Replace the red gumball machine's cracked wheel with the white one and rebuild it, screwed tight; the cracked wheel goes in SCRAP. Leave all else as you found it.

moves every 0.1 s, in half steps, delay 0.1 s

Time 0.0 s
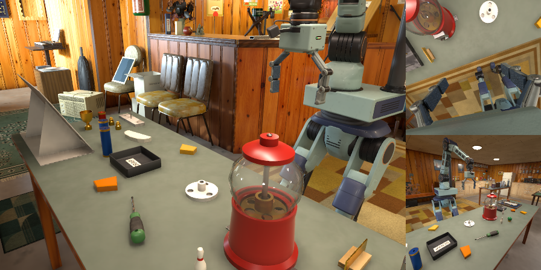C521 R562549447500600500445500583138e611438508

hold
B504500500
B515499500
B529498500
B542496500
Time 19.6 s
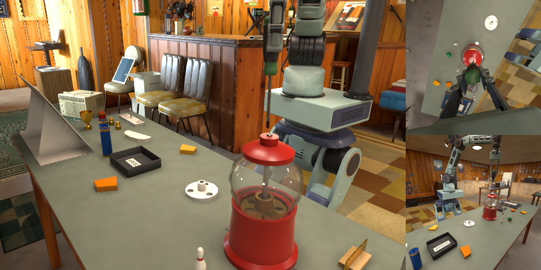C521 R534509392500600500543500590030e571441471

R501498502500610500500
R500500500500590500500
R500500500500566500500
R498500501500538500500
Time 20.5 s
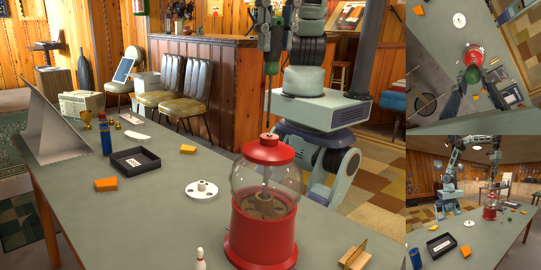C521 R534509392500600500593500537030e573442470

hold
R504502493
R507504486
R505508488
R501510496
R500512500498500501500
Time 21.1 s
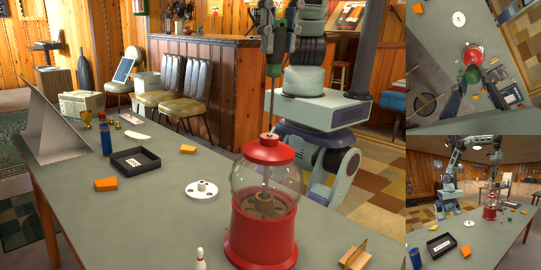C521 R535510390500600501593500537030e573442469

R500512500498496501500
R500508500500474500500
R499506498500448500500
R498506501500418500500
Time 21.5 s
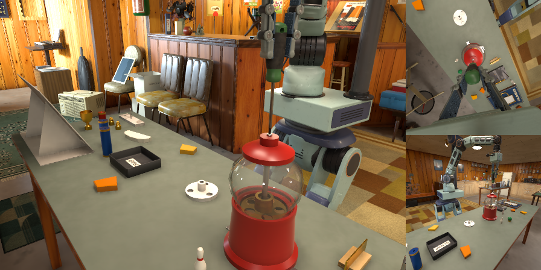C521 R535512390500600500587500549030e572442469

R498506501500398500500
R498506499500388500500
R498506499500386500500
R498506499500388500500
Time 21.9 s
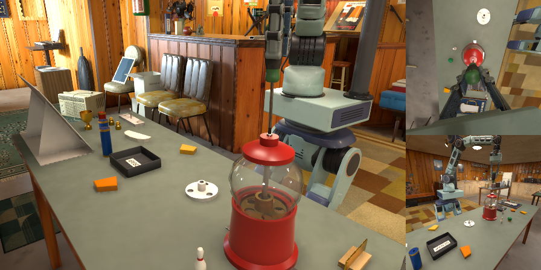C521 R535512390500600500529500596030e570442470

R498506499500388500500
R498506499500386500500
R497506497500388500500
R497506497500386500500
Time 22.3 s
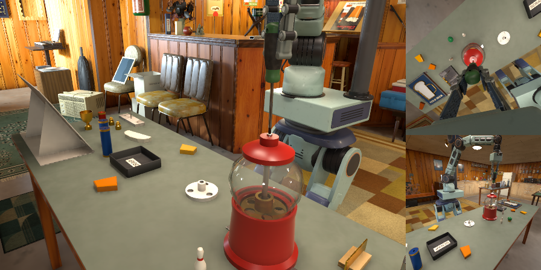C521 R535511390500600500448500585030e567442471

R497506497500386500500
R498508499498386501500
R499508498498388501500
R499508496498388501500
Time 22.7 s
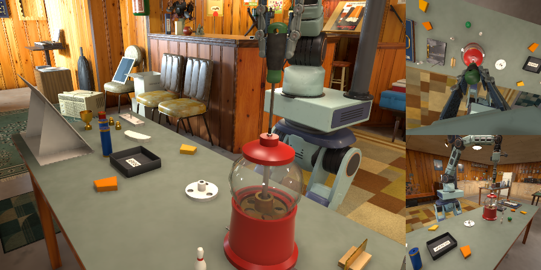C521 R534511390500600500402500518030e565442472

R499508496500386500500
R499508496500388500500
R499508498498388501500
R499508498498388499500
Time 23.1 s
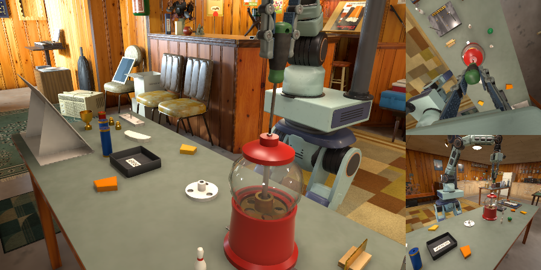C521 R535511389500600501422500438030e562443473

R499508498499386498500
R501508498500386500500
R501508498500390500500e495500503
R499508498499408498500
